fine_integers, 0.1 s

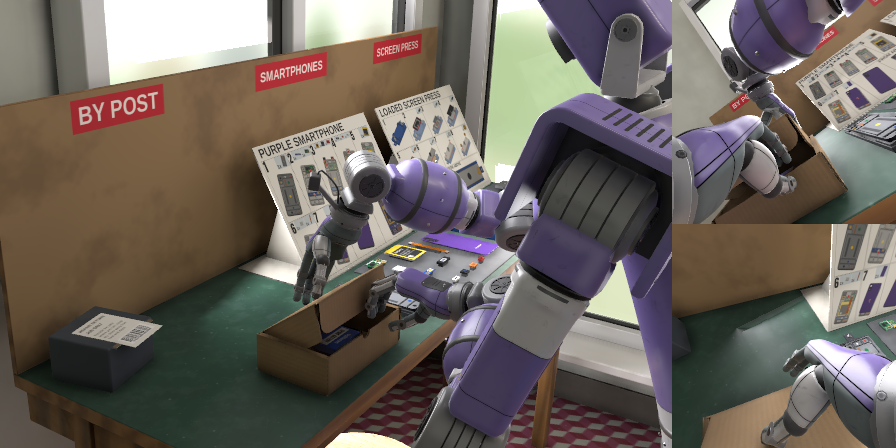R 569 -14 91, -8 58 -81, 70 -55 -46, 83, tips 16 -2 124, 21 96 126, 4 96 125, -14 94 122. L 433 -46 76, 64 0 -77, -77 0 -64, 22, tips 15 -30 125, 21 -64 126, 4 -69 127, -13 -65 121. Base. Camera -130 1001 662, 51 -79 -34, -84 -54 2
56855,-1389,9136,-23317,-9884,-2099,8313,1554,-216,12370,2075,9596,12565,377,9598,12523,-1374,9381,12177,43266,-4617,7552,-18218,18108,-6598,2205,1476,-2953,12466,2100,-6420,12571,380,-6896,12670,-1274,-6463,12148,0,0,0

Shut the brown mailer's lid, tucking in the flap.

56728,-1248,9120,-23433,-10038,-2162,8240,1469,-147,12375,2071,9574,12565,377,9536,12523,-1266,8928,12176,43373,-4577,7516,-18191,18169,-6601,2097,1472,-2965,12465,2096,-6408,12572,381,-6685,12667,-1271,-6502,12150,12,19,2
